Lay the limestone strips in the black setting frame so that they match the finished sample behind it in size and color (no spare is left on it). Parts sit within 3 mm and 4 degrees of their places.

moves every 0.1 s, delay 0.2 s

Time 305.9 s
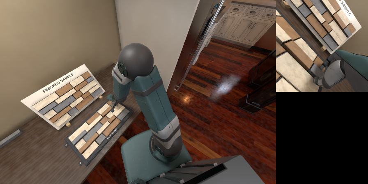C553 R450676357507599510422500562017t516525624i516570625m507545563e495543310

R500500500t500499500m500500506
Rt500501500
Rm500501503
hold
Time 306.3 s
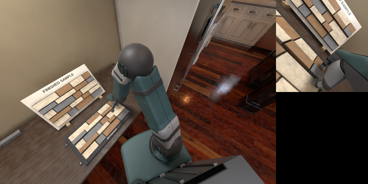C553 R450676357507599510422500562022t515520624i516572625m507543572e495543310

hold
R500490500
R500479500t500494500i500506500
R501466499t500488500i500512500
R502458499499501500500
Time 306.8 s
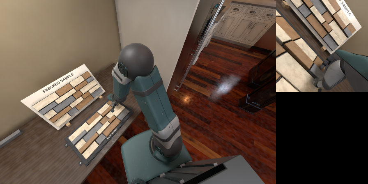C553 R450675357507599510422500562022t515521624i516572625m507544574e496543309

R503451498498503501500
R505449496498504502500
R505457496498504502500
R504470497498504501500
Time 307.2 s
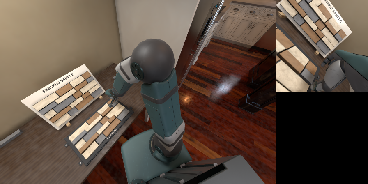C553 R450658357507599508423500564039t515510624i516584625m507544574e506535298

R502485499
R501495500499501500500
hold
R500500500
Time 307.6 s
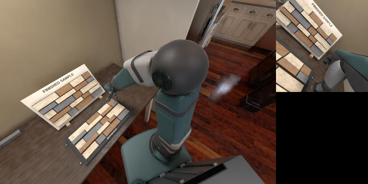C553 R452645355505600506426500568040t515509624i516584625m507544574e515531289

hold
hold
hold
hold
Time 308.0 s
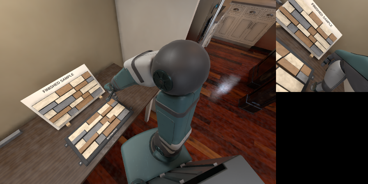C553 R452645355505600505427500568040t515509624i516584625m507544574e515531288

hold
hold
hold
hold
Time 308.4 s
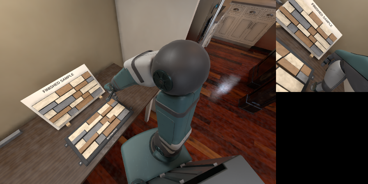C553 R452645355505600505426500568040t515509624i516584625m507544574e515531288

done
